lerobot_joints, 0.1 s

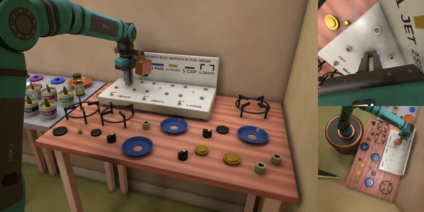R joints -18 17 92 0 71 107, 779 226 68, 0 0 -100, 100 1 0, 12. Camera 45 -569 522, 67 56 -48, 63 -77 -2
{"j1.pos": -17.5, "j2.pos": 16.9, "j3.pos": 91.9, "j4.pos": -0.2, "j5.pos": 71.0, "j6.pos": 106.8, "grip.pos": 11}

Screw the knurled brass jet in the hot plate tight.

{"j1.pos": -17.6, "j2.pos": 16.9, "j3.pos": 91.8, "j4.pos": -0.2, "j5.pos": 71.2, "j6.pos": 106.8, "grip.pos": 24}
